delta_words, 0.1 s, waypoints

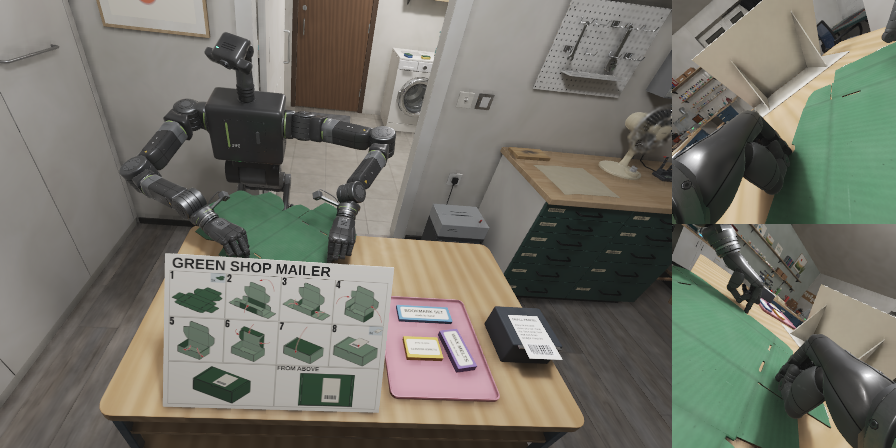R -189 691 707, 43 86 -26, 74 -51 -44, 0, tips 21 44 80, 17 46 124, 6 44 74, -10 40 66, -22 39 59. L 55 694 721, -12 92 -36, 11 38 92, 0, tips 21 -44 81, 17 -50 125, 6 -44 74, -10 -40 67, -22 -38 59. Base. Camera 1564, 6 61 79, 99 -10 0

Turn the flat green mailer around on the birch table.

R left 1 down 5 near 1 tipaway 0t500500500i500499500m500500500r500500500l500500500 L left 10 down 1 away 54 tipaway 5 cw 1 tipright 1t499500500i500502499m500500500r500500501l500500500 B500500500
